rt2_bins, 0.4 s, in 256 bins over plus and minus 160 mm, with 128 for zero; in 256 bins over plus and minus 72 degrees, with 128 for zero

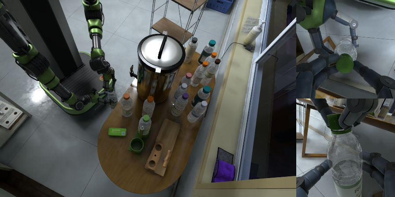R 373 26 350, 68 72 -15, 71 -60 37, 50, tips 0 -34 145, 12 33 147, -12 34 147. L 355 50 422, 30 -24 -92, -15 94 -29, 21, tips 0 19 145, 12 -19 145, -12 -17 146. Base. Camera 867 -315 1435, -24 41 -88, 77 63 9

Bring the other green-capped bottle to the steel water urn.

0 128 128 128 128 128 128 183 128 128 128 128 128 128 128 128 128 126 127 128 114 151 199 244 128 128 128 128 128 128 128 128 128 128 128 128
